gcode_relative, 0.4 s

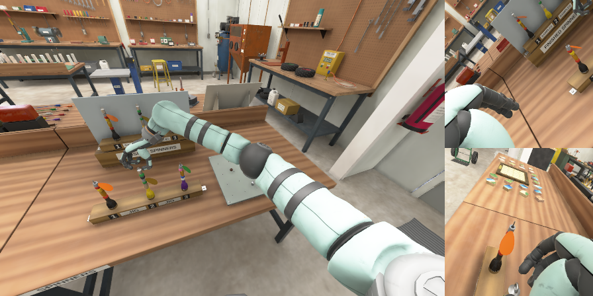R 542 99 179, -35 14 -93, 38 92 -1, 17, tips 14 19 90, 14 60 92, 5 36 62. L 308 402 318, 0 0 -100, -100 0 0, 81, tips 13 10 103, 18 -89 104, 3 -90 105. Base. Head -20 32. Camera 154 -28 550, 71 -30 -63, -34 -94 5

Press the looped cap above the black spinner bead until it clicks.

T1 G91 G1 X-7.3 Y-0.7 Z1.7 A-2.4 B-4.6 C-11.3 S16.9
